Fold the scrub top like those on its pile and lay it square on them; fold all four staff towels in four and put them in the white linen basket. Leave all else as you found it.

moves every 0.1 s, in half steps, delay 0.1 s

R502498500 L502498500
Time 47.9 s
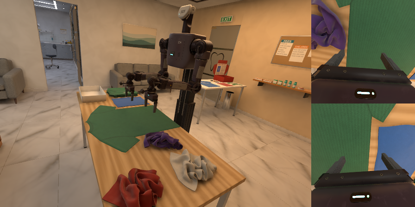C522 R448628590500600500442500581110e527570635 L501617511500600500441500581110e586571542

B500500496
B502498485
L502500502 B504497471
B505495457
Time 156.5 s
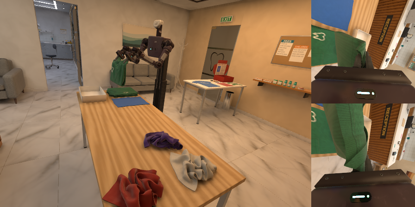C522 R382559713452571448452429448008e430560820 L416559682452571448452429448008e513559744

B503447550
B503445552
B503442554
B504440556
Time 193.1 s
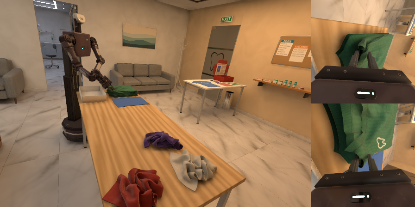C522 R388635669561571536561429536026e280583688 L365635709561571535561429536026e319570769

R479480492e501500508 L477480492498500502500
R479480492498500502500 L479480492498500502500
R479480490 L481478492
R483478491498500502500 L481476492498500502500
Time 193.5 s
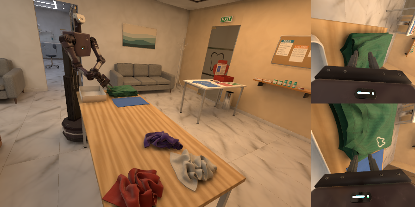C522 R384631667560572535562431537030e279583690 L361631706560572535562431537030e320569768

R483476493498500502510 L484476495498500504510e505490490
R486472497498500504500 L488474497498500504500e507490491
R488470497497500508500 L488470495497500506500
R492466497495500510500 L490466497495498509500
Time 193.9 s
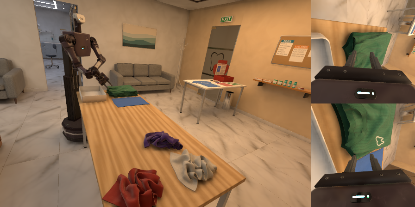C522 R381626665557575533565434538040e280583691 L358626705557575533565434538040e323566767

R492462499493498511500 L492462501493498511500
R494470499 L494472501
R496486500498500502500 L496486502498500502500
hold
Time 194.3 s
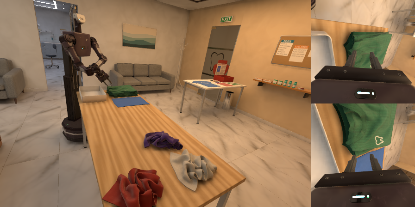C522 R380620665553579531568438540040e283581691 L357620704553579531568438540040e326564769

L498498502
hold
hold
R500498504
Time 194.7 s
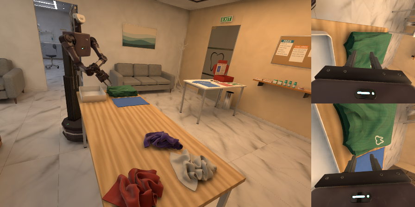C522 R380620664553579531568438540040e283581691 L357620704553579531568438540040e326564769

R501498506 L498498504
hold
hold
R498496502500502500505 L499496508498502500505
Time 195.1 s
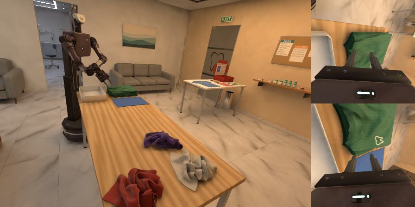C522 R380620665553579531568438540040e283581691 L357620704553579531568438540040e326564769

R499486506494508505500 L501488534494510505500
R499476512489516509500 L505478560489516509500
R500472520485520509500 L511474573487520509500
R498474522485522509500 L512474571487520509500
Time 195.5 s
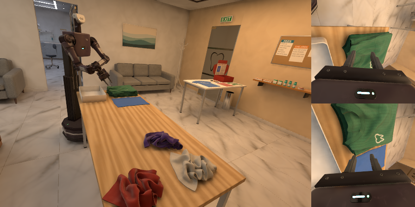C522 R381617666552582522574443537045e281582693 L358617713552583522574444538045e332564779

R496476518487522509500 L514478563487520509500
R497478516487520509500 L517480555487522511500
R498482518487520509500 L520482548487522509500e441550582
R498484520487520509500 L526484544487520509500e417558560
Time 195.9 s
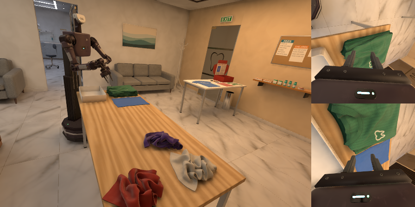C522 R381613670548588505583453530045e274585690 L362612726547588504583454530045e331568801

R496486522487520509500 L531486537487520509500e400562525
R496488522489522509500 L535490535491520507500e391560494
R496494522499524506500 L539494533498522504500e418542479
R496494522506524503500 L541496529508526503500e457522472
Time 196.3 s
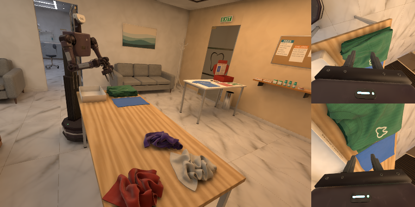C522 R380610675541591490590461520045e272585680 L369610734541591490590462520045e311581809

R496496526510524503500 L544496522512526503500e481510470
R495494531512526503500 L546494520512526503500
R493496533512526503500 L548494518512526503500
R493496535512526503500 L550496516512526501500
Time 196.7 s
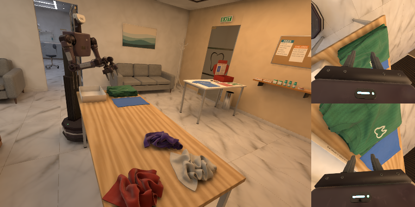C522 R379609682537593490593463496045e273585682 L381609740536593490593464496045e304584801

R493496533512526503500 L551496512512526501500
R493496533512524503500 L551496508510524501500
R496498520508516501500 L532496503506516501500
hold
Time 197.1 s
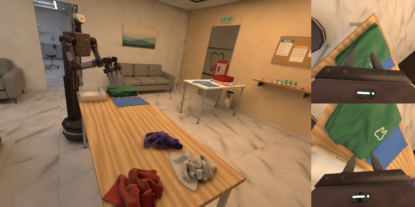C522 R378609688533594492591466477045e274585684 L392609742533594491591466477045e307583794

hold
hold
hold
R498498500
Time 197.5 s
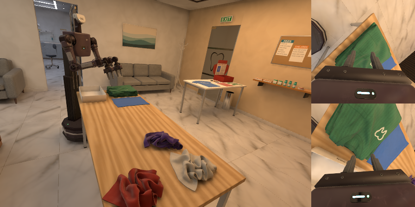C522 R378609688533594492591466477045e274585684 L391609742533594491591466477045e307583794

R498498498
L500498498
hold
hold
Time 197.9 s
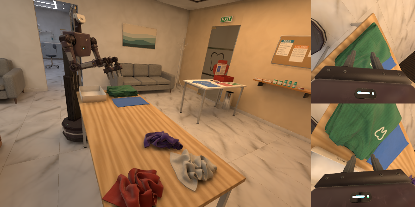C522 R378609688533594492591466477045e274585684 L392609741533594491591466477045e307583794

hold
B500502498
B501507494
B502514488
B503521481
